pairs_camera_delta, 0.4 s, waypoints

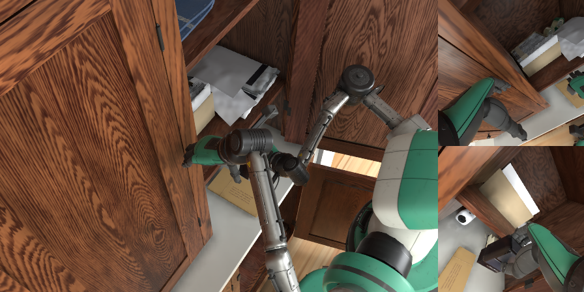R 98 37 1321, -10 16 98, -73 -68 3, 40, tips 15 15 124, 22 68 125, 4 72 125, -13 77 121, -27 74 110. L -7 49 994, 6 58 81, 82 44 -37, 96, tips 15 12 123, 21 -106 124, 4 -106 125, -13 -107 122, -28 -104 102. Camera 1423, -6 -58 -81

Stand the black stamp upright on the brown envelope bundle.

R: position x=+4 y=+54 z=+110 rotation rx=+0.2 ry=+4.2 rz=+4.1 grip=-15 thumb thumb_x=+1 thumb_y=+19 thumb_z=-3 index index_x=-1 index_y=-11 index_z=-3 middle middle_x=+0 middle_y=-5 middle_z=-1 ring ring_x=+0 ring_y=+0 ring_z=+0 little little_x=+1 little_y=+0 little_z=+0 | L: position x=+0 y=+0 z=+0
